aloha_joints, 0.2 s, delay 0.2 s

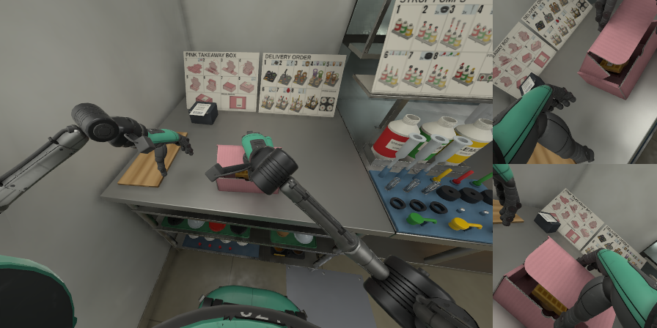R joints 32 13 -51 123 -7 -83 41, 465 49 155, 37 11 -92, 89 24 38, 96, tips 15 -12 123, 21 102 125, 4 106 125, -13 107 121, -28 104 102. L joints 11 64 -3 126 64 -70 11, 444 267 142, 1 0 -100, -91 41 -1, 88, tips 15 5 124, 21 -98 125, 3 -98 125, -13 -99 122, -27 -98 106. Torso joints 274. Base. Head 7 42. Camera 123 10 507, 67 9 -74, 12 -99 -1
[0.192, 1.125, -0.054, 2.203, 1.109, -1.228, 0.194, 0.92, 0.015, 0.005, 0.124, 0.021, -0.098, 0.125, 0.003, -0.098, 0.125, -0.013, -0.099, 0.122, -0.027, -0.098, 0.106, 0.566, 0.235, -0.885, 2.149, -0.129, -1.442, 0.721, 1.00, 0.015, -0.012, 0.123, 0.021, 0.102, 0.125, 0.004, 0.106, 0.125, -0.013, 0.107, 0.121, -0.028, 0.104, 0.102, 0.274, 0.000, 0.000, 0.000, 0.120, 0.733]

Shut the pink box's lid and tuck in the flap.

[0.191, 1.126, -0.053, 2.203, 1.110, -1.227, 0.194, 0.92, 0.015, 0.005, 0.124, 0.021, -0.098, 0.125, 0.004, -0.098, 0.125, -0.013, -0.098, 0.122, -0.028, -0.099, 0.105, 0.555, 0.222, -0.884, 2.159, -0.096, -1.507, 0.708, 1.00, 0.015, -0.012, 0.123, 0.021, 0.106, 0.124, 0.004, 0.106, 0.125, -0.013, 0.107, 0.122, -0.028, 0.103, 0.103, 0.274, 0.000, 0.000, 0.000, 0.120, 0.733]
